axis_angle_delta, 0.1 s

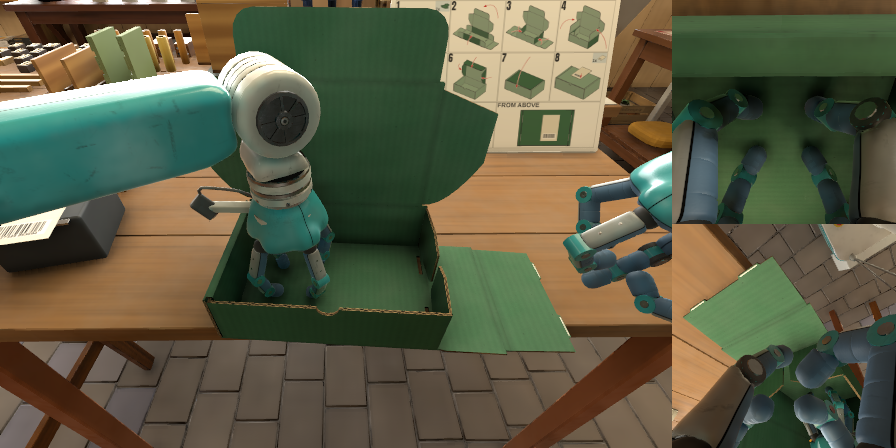R 338 -224 113, 12 23 -97, -17 96 21, 7, tips 0 0 124, 19 0 91, 0 20 91, -19 0 91. L 420 48 16, -1 -3 -100, 75 66 -3, 44, tips 0 29 123, 29 0 123, 0 -29 123, -29 0 123. Base. Head 0 42. Camera 158 0 335, 74 0 -67, 0 -100 0

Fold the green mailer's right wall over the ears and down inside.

right position: 0.1 -1.7 -0.8; rotation: -0.53 -0.29 0.79 15.0; index: 0.0 0.0 0.0; middle: 0.0 0.0 0.1; ring: 0.0 0.0 0.0
left position: -0.2 0.2 -1.2; rotation: -0.89 0.20 0.41 0.8; gripper: 4.8; thumb: 0.0 0.4 0.1; index: 1.2 0.0 0.4; middle: 0.0 0.0 0.0; ring: -0.1 0.0 0.0
base: 0.0 0.0 0.0
